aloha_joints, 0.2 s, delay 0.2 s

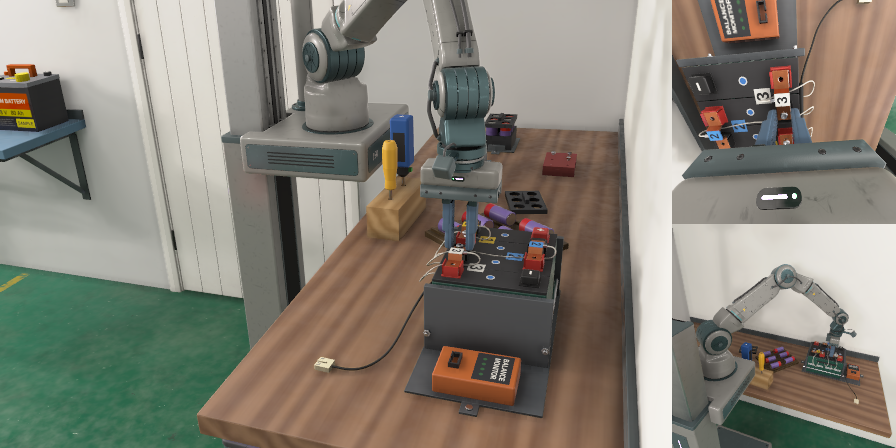R joints 36 51 -25 81 24 52 22, 439 -470 151, 0 -1 -100, -100 -1 0, 20. Torso joints 597. Base. Camera 615 -1373 583, -35 85 -40, 93 36 -6
[0.621, 0.895, -0.438, 1.421, 0.422, 0.915, 0.389, 0.18, 0.597, 0.000, 0.000, 0.000]

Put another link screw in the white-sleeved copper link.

[0.594, 0.843, -0.452, 1.449, 0.406, 0.938, 0.407, 0.18, 0.597, 0.000, 0.000, 0.000]
